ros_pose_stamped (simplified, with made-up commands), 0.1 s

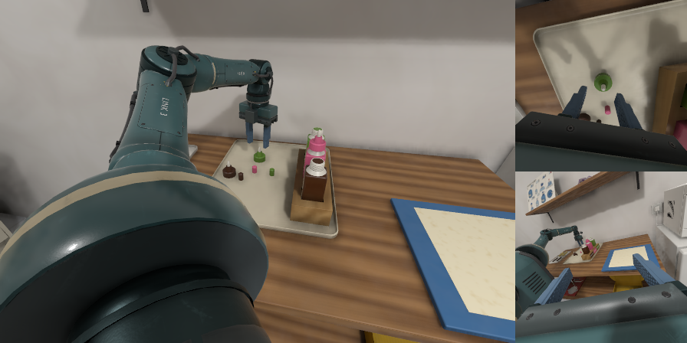R 337 -280 266, 36 93 -7, 93 -37 -7, 110. L 392 664 74, 0 0 -100, 46 -89 0, 51. Base. Head 61 34. Camera 72 78 403, 40 73 -56, 88 -48 0
right_pose: {position: {x: 0.3368, y: -0.2804, z: 0.2658}, orientation: {x: -0.619, y: -0.389, z: -0.548, w: 0.405}}
right_gripper: {position: 0.1100}
left_pose: {position: {x: 0.3915, y: 0.6640, z: 0.0738}, orientation: {x: -0.972, y: -0.236, z: 0.002, w: 0.000}}
left_gripper: {position: 0.0511}
base: {forward: 0.0000, left: 0.0000, turn_left: 0.000}
head: {pan: 1.073, tilt: 0.589}

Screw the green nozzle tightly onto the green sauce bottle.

right_pose: {position: {x: 0.3368, y: -0.2804, z: 0.2660}, orientation: {x: -0.619, y: -0.389, z: -0.548, w: 0.405}}
left_pose: {position: {x: 0.3924, y: 0.6635, z: 0.0718}, orientation: {x: -0.972, y: -0.236, z: 0.002, w: 0.000}}
base: {forward: -0.0001, left: -0.0001, turn_left: 0.000}
